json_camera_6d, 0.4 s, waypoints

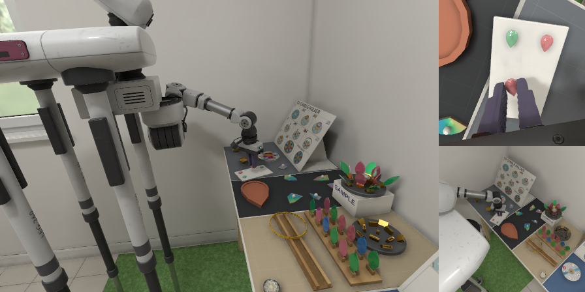R 157 88 1029, 16 89 42, -65 -23 72, 14. Base. Camera 546, -9 -92 -38
{"arm": {"position": [0.157, 0.088, 1.029], "rotation": [-0.743, 0.387, -0.546, -0.650, -0.227, 0.725], "gripper": 0.014}, "base": [0.000, 0.000, 0.000]}

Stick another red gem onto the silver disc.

{"arm": {"position": [0.176, 0.049, 1.067], "rotation": [-0.126, 0.574, -0.809, -0.949, 0.168, 0.267], "gripper": 0.000}, "base": [0.000, 0.000, 0.000]}
